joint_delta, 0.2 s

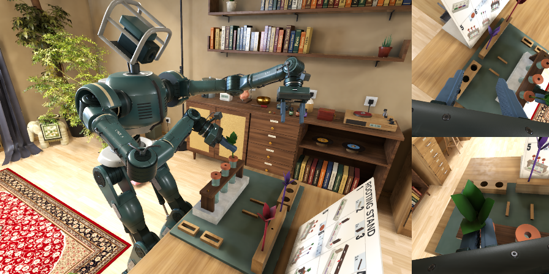R joints 69 15 -81 117 -161 86 72, 469 69 203, 77 31 -56, 38 -93 0, 4. L joints 95 21 -61 42 -87 90 -43, 660 149 340, 22 -50 -84, -91 -40 0, 54. Torso joints 372. Base. Camera 805 -710 616, -47 79 -40, 85 52 2

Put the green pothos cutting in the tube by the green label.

R486501487493485492503502 B500500500
